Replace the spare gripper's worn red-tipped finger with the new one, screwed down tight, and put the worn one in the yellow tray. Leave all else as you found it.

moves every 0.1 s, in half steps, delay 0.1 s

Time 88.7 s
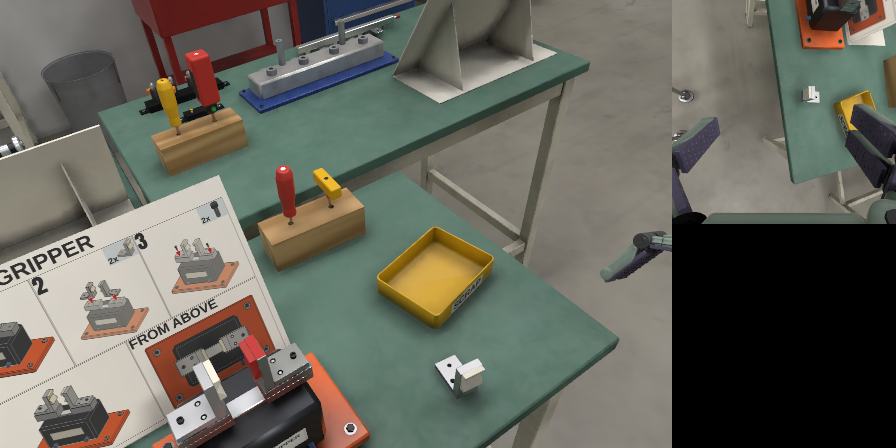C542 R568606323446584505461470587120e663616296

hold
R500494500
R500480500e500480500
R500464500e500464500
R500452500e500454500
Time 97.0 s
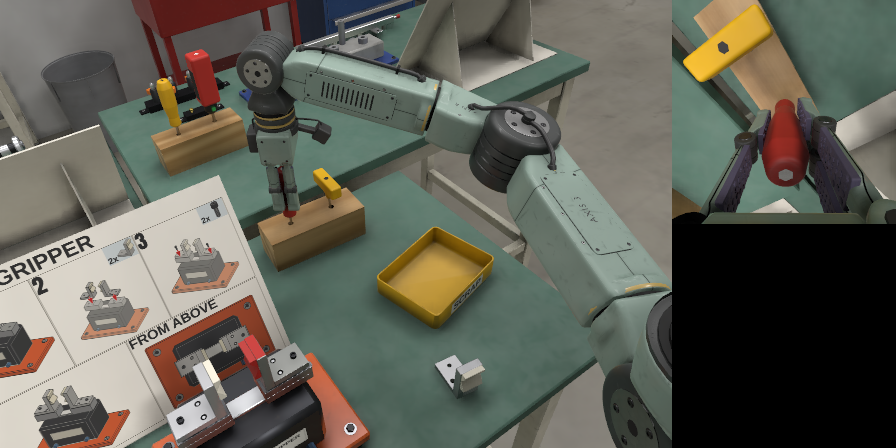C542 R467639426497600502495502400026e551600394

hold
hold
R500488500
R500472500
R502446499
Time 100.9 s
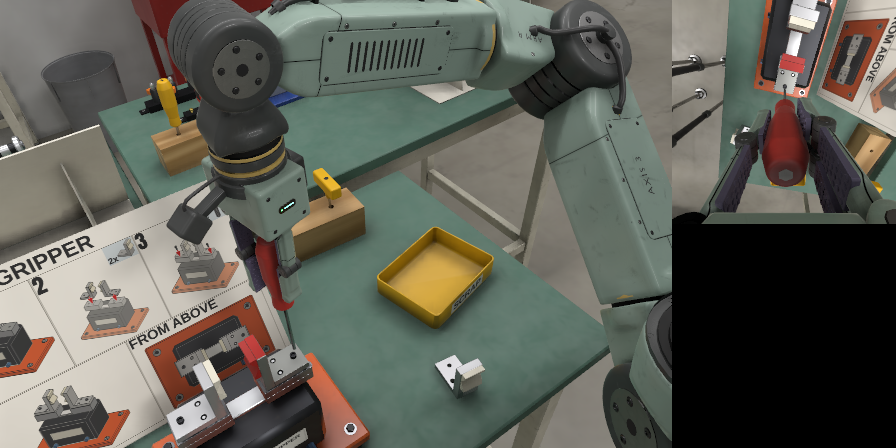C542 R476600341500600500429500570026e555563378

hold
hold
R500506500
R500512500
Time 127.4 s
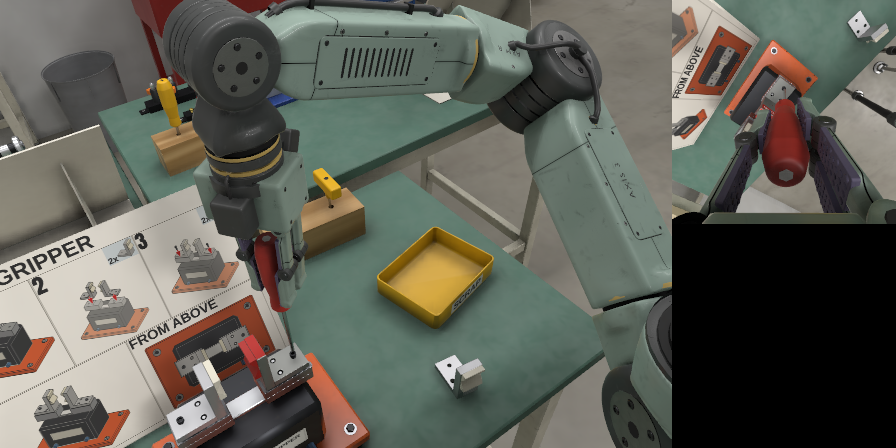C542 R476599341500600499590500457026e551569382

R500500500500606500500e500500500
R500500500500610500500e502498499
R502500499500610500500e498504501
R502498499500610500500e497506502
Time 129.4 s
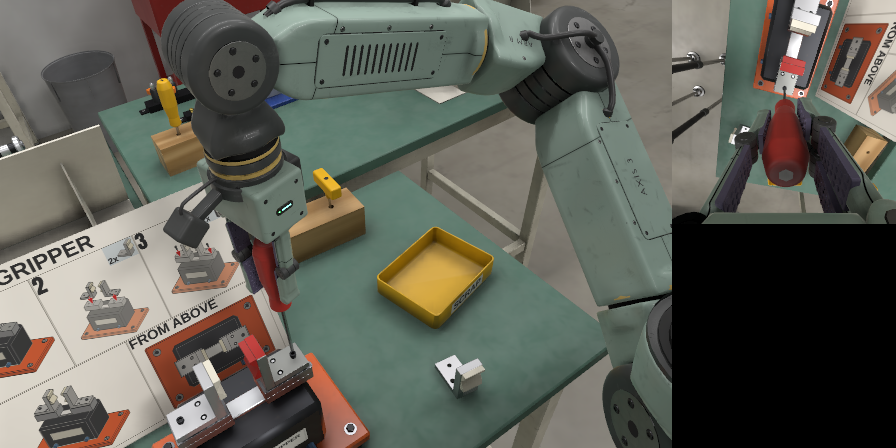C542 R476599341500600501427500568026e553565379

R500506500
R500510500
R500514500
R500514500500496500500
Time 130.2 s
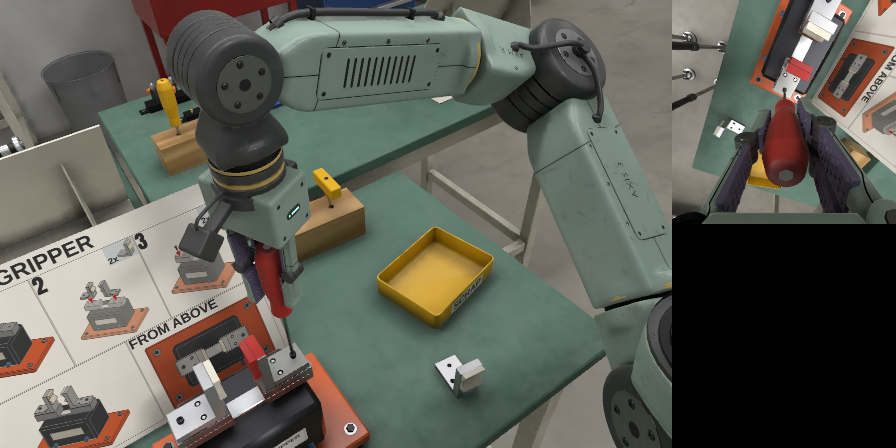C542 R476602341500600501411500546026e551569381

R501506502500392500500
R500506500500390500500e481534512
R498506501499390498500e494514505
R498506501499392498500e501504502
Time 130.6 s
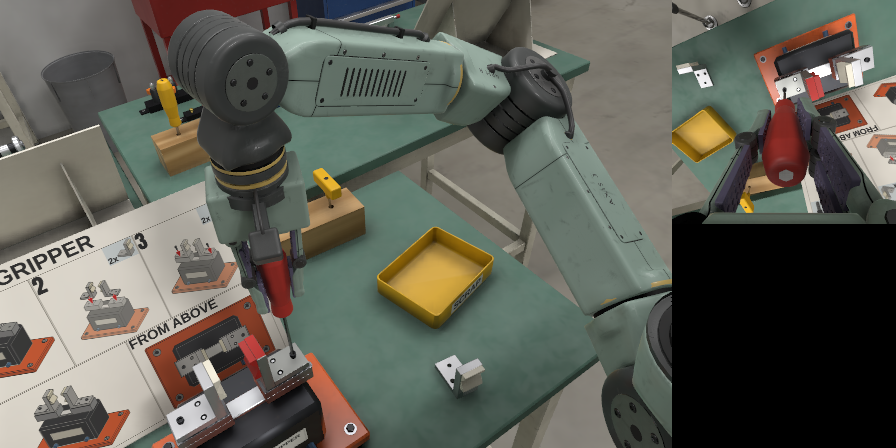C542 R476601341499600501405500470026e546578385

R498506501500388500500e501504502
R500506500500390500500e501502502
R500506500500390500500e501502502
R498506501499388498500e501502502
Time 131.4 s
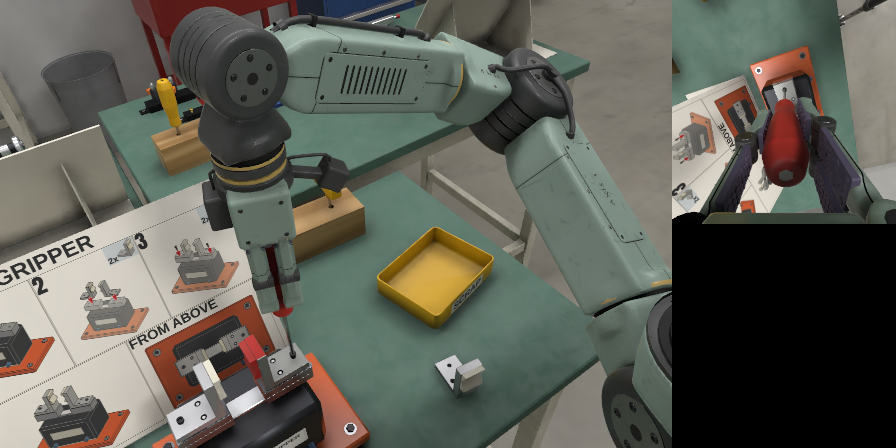C542 R476601341499600499534500406026e546578385

R500506500500388497500e494504499
R498506501500390497500e499496498
R500506500500390497500e496502501
R500506500502392499500e497502500
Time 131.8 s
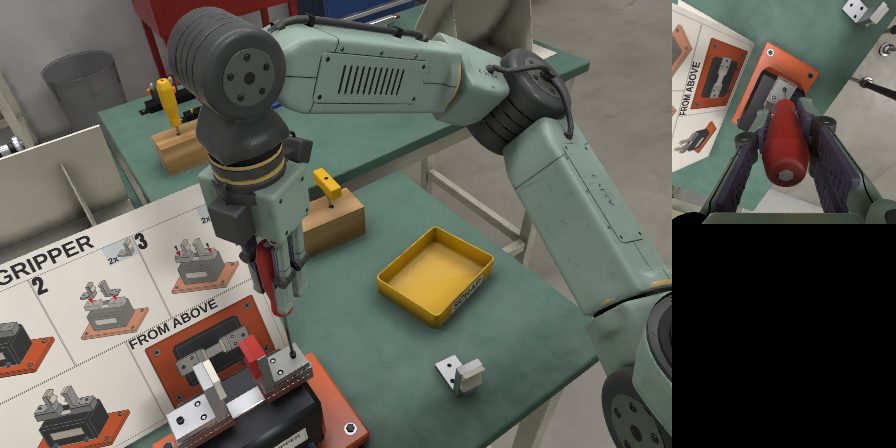C542 R476601341499600499591500459026e546578385

R500506500502388499500e500496497
R500506500502390499500e496500498
R500506500502390499500e496500498
R500506500502390499500e493506501
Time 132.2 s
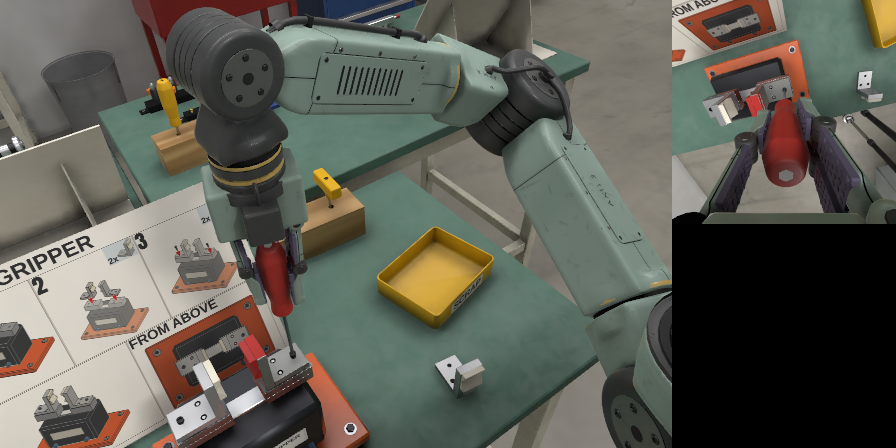C542 R476601341500600499592501539026e546578385

R500506500502392499500e496504501
R500506500502392499500e503492498
R500506500502390499500e500500500
R500506500502394499500e498502501
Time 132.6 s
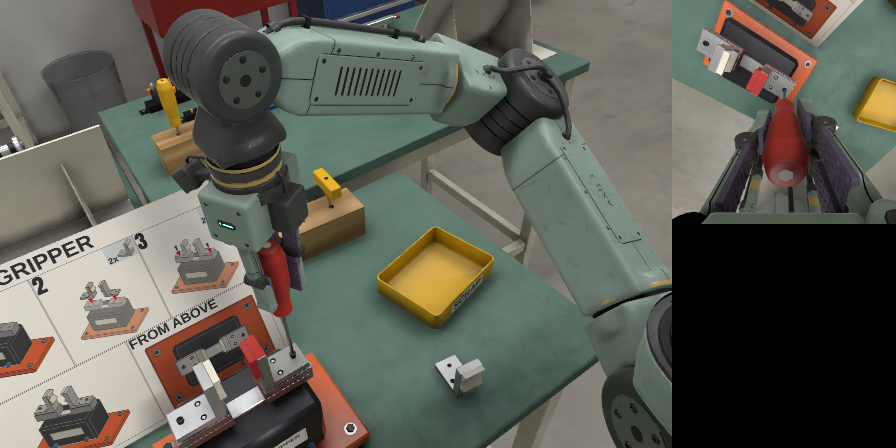C542 R476601341500600500537500593026e545578385

R498506501502406499500e492512503
R500504503500428500500
R500500503500460500500
R500494500500484500500
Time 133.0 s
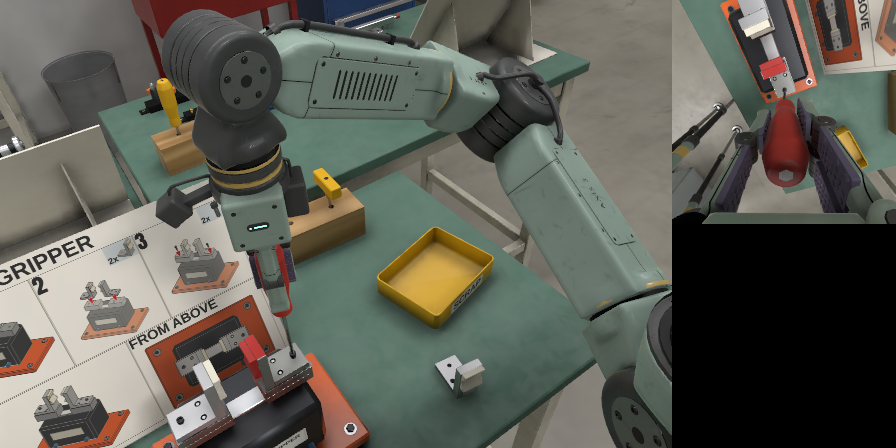C542 R476601341500600500476500597026e543581385

R500488500e502488496
R500482500e505482493
hold
hold
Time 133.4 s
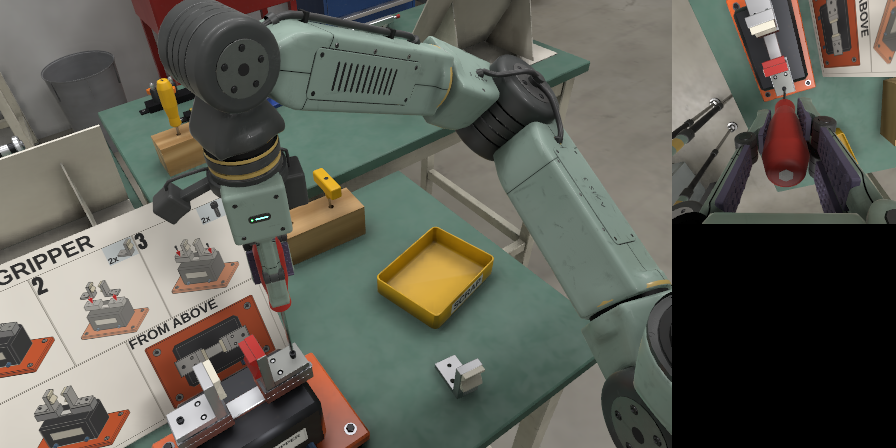C542 R476599341500600500473500596026e543580385

hold
R501494504500502500500
R499488511500506500500e508488497
R497490525500518500500e514486499
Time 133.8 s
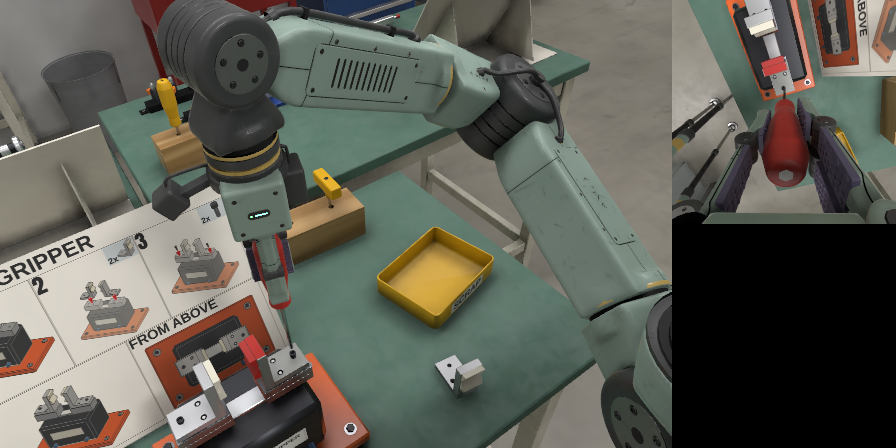C542 R476598342500600500474500597026e543579385

R495496542500532500500e521488501
R493498562501552502500e528488503
R491500576501572502500e534486504
R492500580501586502500e534482501
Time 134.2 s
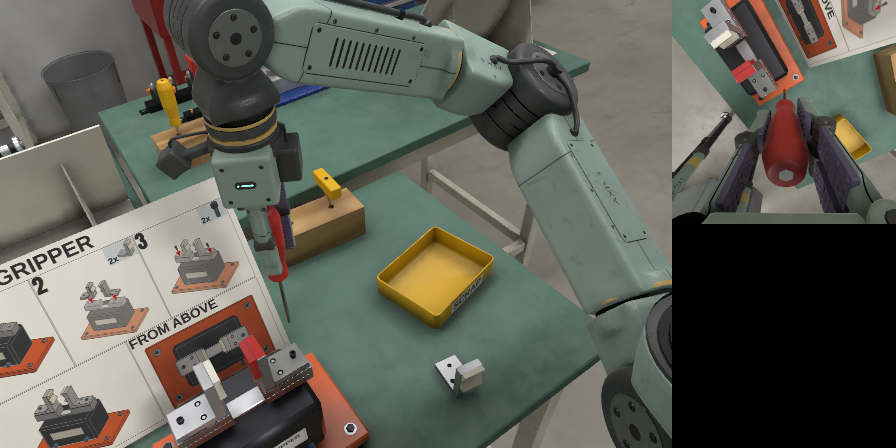C542 R474597352500600500505500600026e547576385

R493500582501594502500e532478495
R492500577501596502500e527476492
R493500575501598502500e521476491
R492500570500598500500e515476490
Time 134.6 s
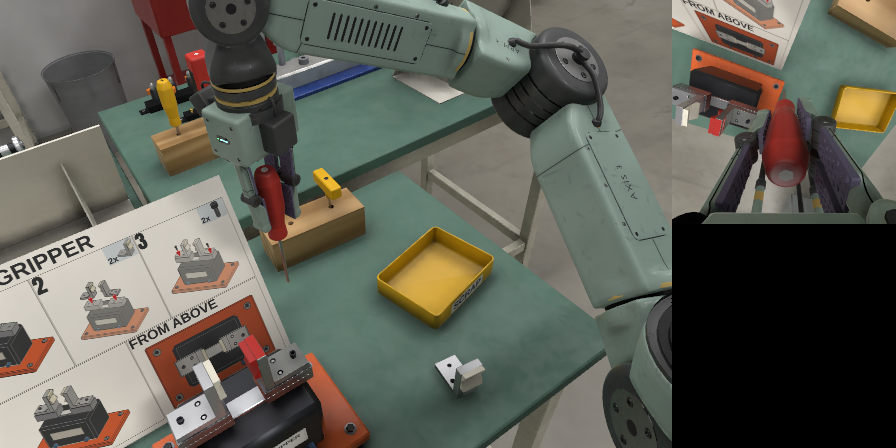C542 R473597369500600500568500574026e554572384

R493500569500598500500e510478490
R492500567501596502500e502488493
R493500569503600500500e493504501
R492500567501598502500e488506501
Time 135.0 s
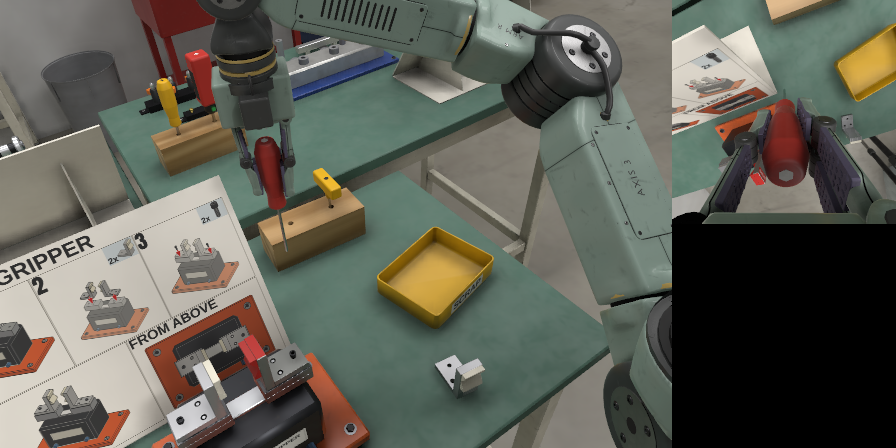C542 R471597384500600500600500509026e556568382

R492502567500596500500e488496494
R494500571500598500500e485490491
R492500570501596502500e483492491
R490500574503596500500e474496490
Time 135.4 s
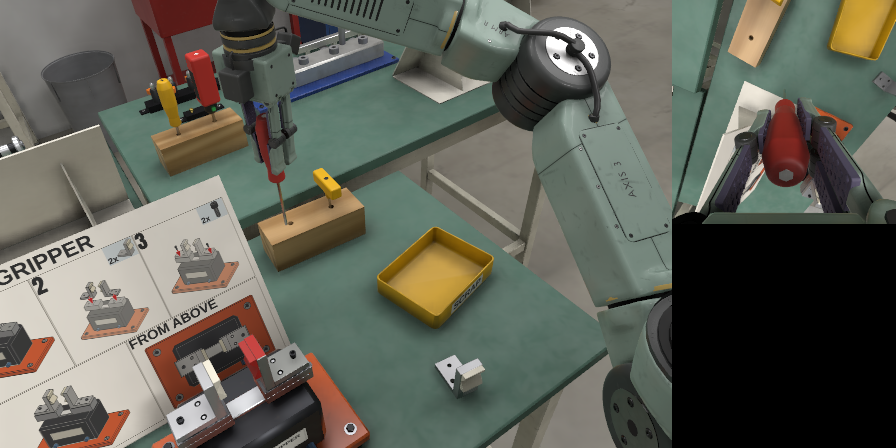C542 R470598399500600499580499441026e553568382

R492502580502600499500e464502490
R491506576500590500500e461508493
R492512570501582502500e459512494
R494516553503562500500e469514496
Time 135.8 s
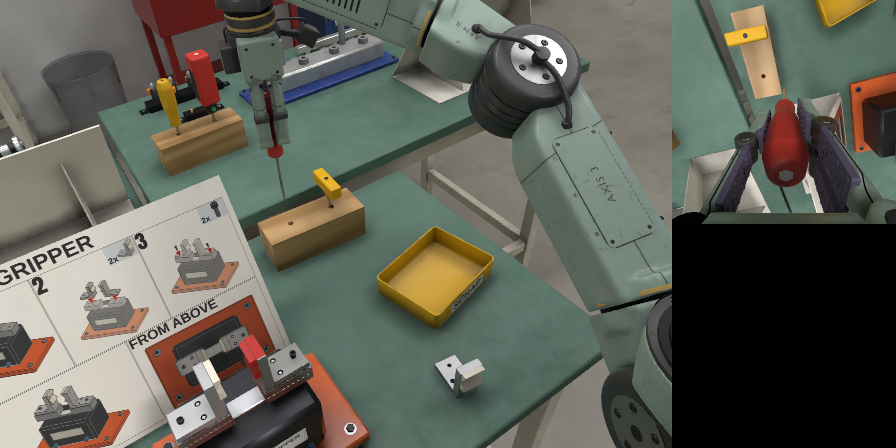C542 R468598416500600499522499403026e545569380

R495520539503542500500e480514500
R495530529501522502500e491516507
R497542525e500518513
R499558518500500500500e512522519
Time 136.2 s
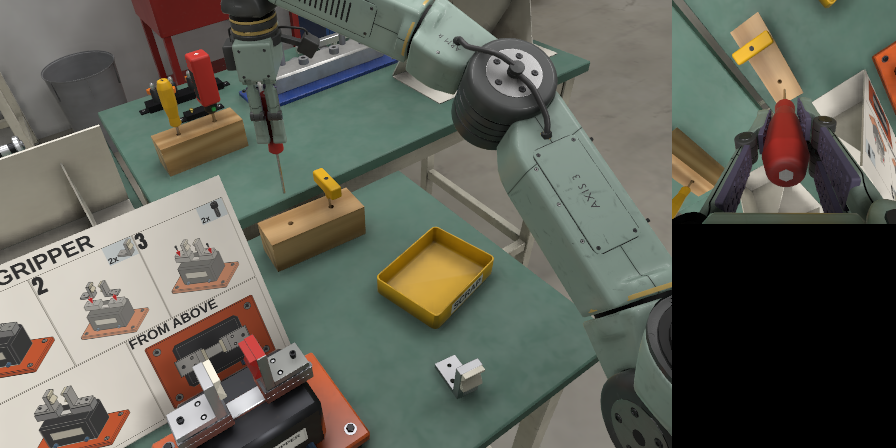C542 R467604424499600500495500400026e540572380

R499568511e520526522
R499558506e519520518
R501538502
R502516499
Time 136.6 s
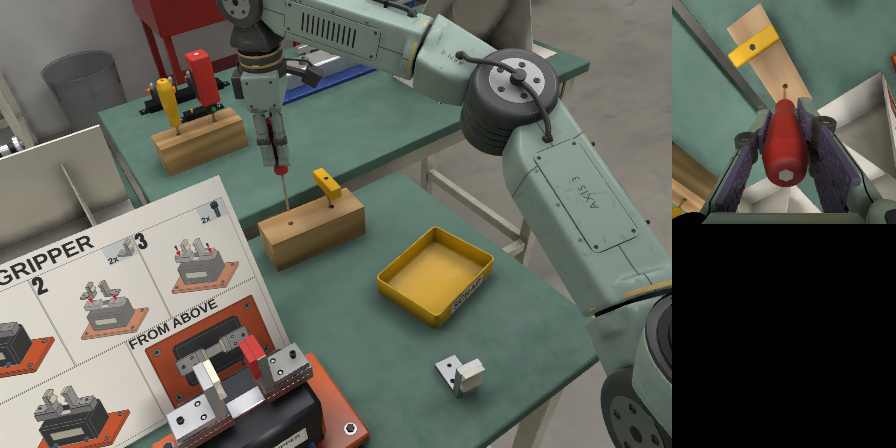C542 R467617427499600500495500400026e543577384

hold
hold
hold
R497510500
R496522498
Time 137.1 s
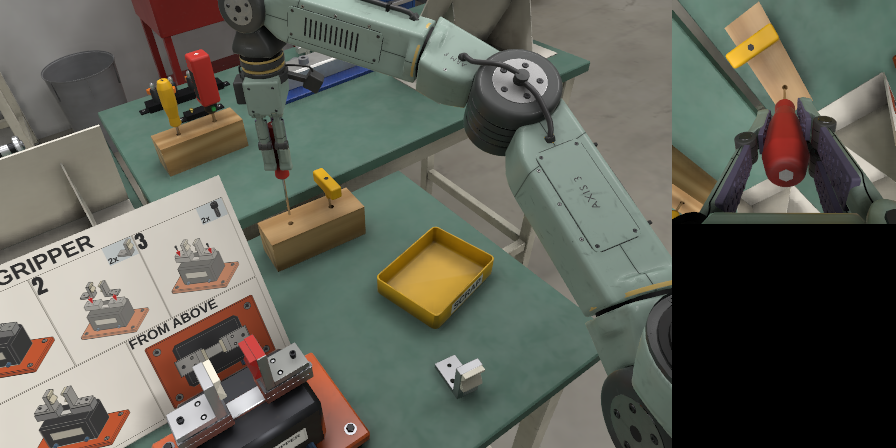C542 R467618427499600500495500400026e545578384

R497530500499500498500
R500534500
R500540500
R502548499
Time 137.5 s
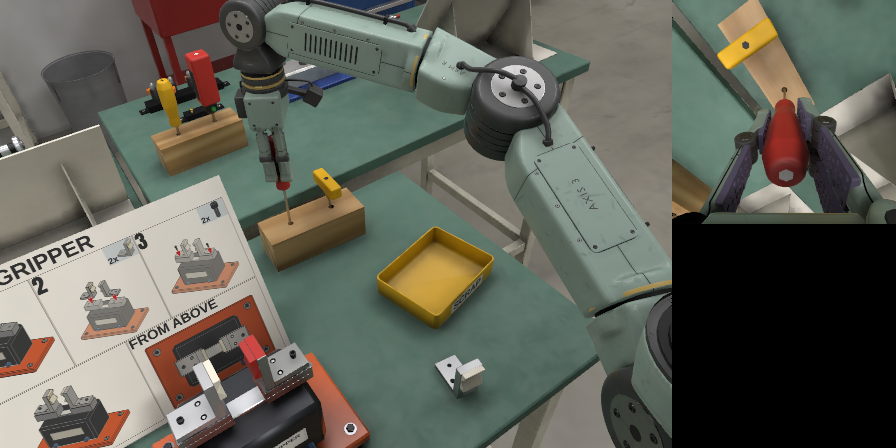C542 R466625427500600499495499400026e545581386

R500552500e513514510
R500552500
R500542500
R500532500
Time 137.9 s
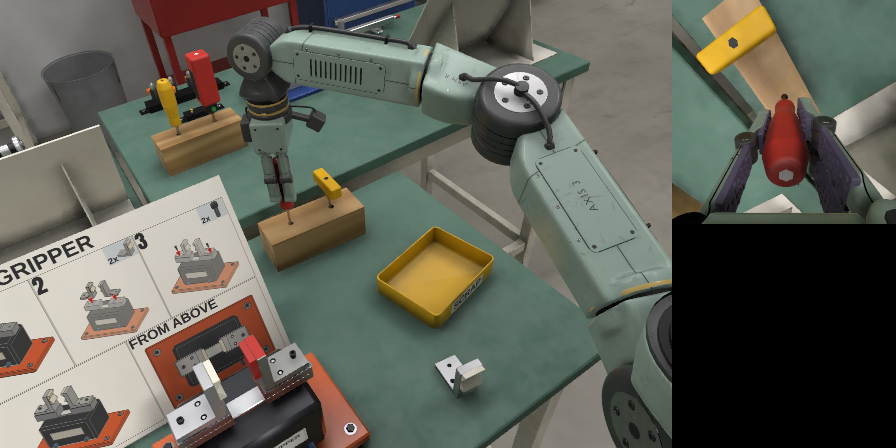C542 R466636426500600499495499400026e548584388

R500516500
hold
hold
R500500500500500500524
hold
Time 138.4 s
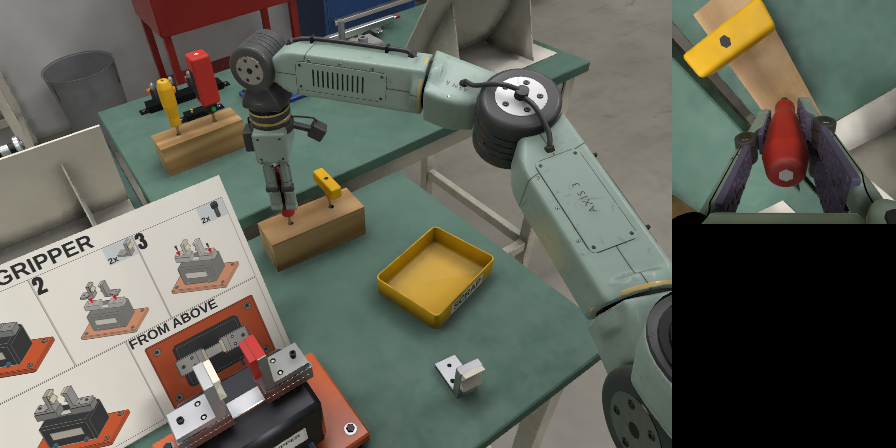C542 R466639426500600499495499400026e548586389

hold
hold
hold
hold
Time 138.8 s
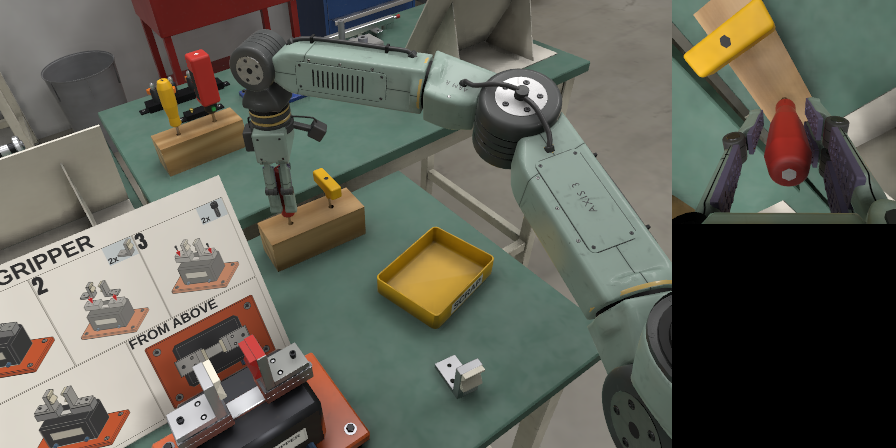C542 R466639426500600499495499400047e548586389

R500498500
R500486500
R500470500
R500442500
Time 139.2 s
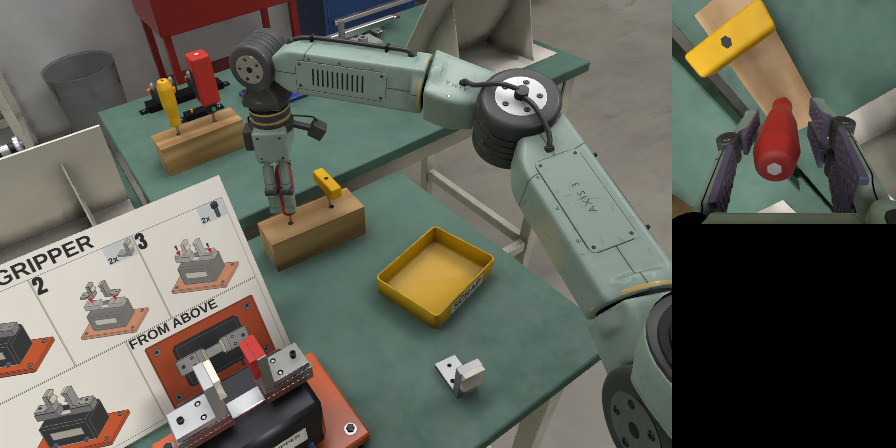C542 R466638427500600499495499400050e548586389

R500418500e484464480
R500406497e477458475
R500410497e475464474
R501436492
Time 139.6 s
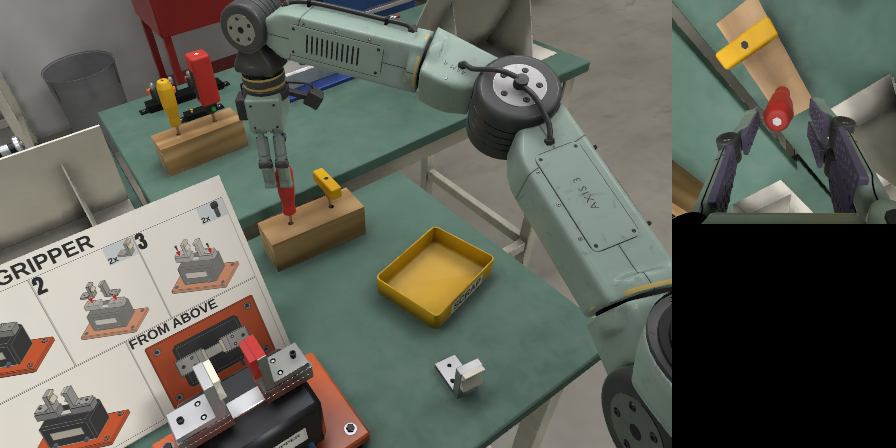C542 R467622426499600499495499400050e545579385

R502462480502504499500
R505478458502510499500
R509490434500516500500
R512496412500526500500e551496513
